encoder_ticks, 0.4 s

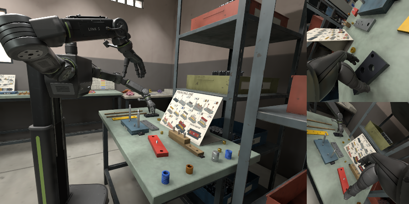R joints 144 77 -119 119 114 -68 -4, 422 -259 369, 0 0 -100, 70 71 0, 81, tips 13 -10 103, 18 89 104, 3 90 105, -11 90 102, -24 88 86. L joints 77 57 -106 67 136 -40 -93, 579 355 34, 23 8 -97, -34 94 0, 70, tips 13 2 105, 20 -81 106, 5 -81 105, -8 -34 55, -18 -33 49. Torso joints 750. Base. Camera 451 -957 372, 11 98 -18, 99 -10 4
3688,2925,694,3404,3343,1270,2008,81,13,-10,103,18,89,104,3,90,105,-11,90,102,-24,88,86,2927,2696,843,2808,3597,1595,995,70,13,2,105,20,-81,106,5,-81,105,-8,-34,55,-18,-33,49,750,0,0,2048

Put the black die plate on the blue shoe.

3689,2925,694,3404,3343,1269,2008,81,13,-10,103,18,89,104,3,90,105,-11,90,102,-24,88,86,2888,2681,862,2782,3609,1604,967,71,13,2,105,20,-81,106,5,-81,105,-8,-34,55,-18,-33,49,751,0,0,2048
